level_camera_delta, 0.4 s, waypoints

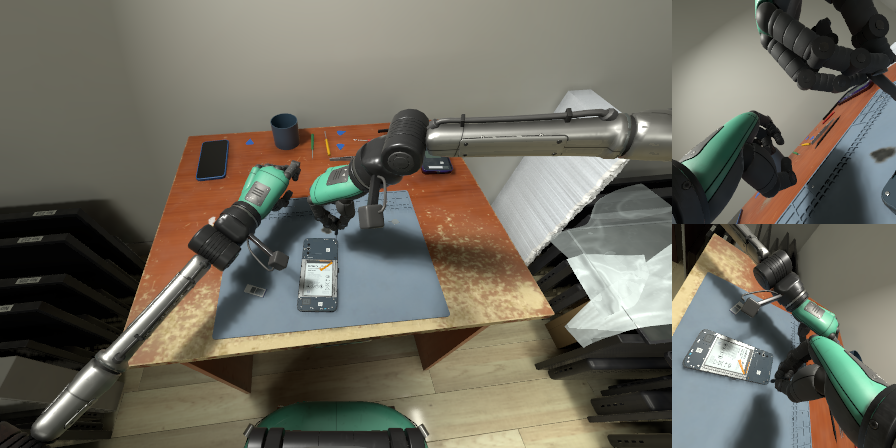R -2 413 312, 9 99 6, -95 7 30, 0, tips 13 38 125, 21 48 122, 4 54 123, -9 33 67, -19 34 62. L -93 434 435, 26 63 73, -38 76 -52, 10, tips 17 -29 107, 18 -65 108, 6 -43 74, -10 -40 66, -21 -40 60. Base. Head 0 44. Camera 1258, 0 80 60, 100 0 0

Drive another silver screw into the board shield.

R499501501500533499501t498508497i500499500m501495498r500500500l501500500 L500500500500500500499t500500500i500501500m500500500r500500499l500500500 B500500500 E500500
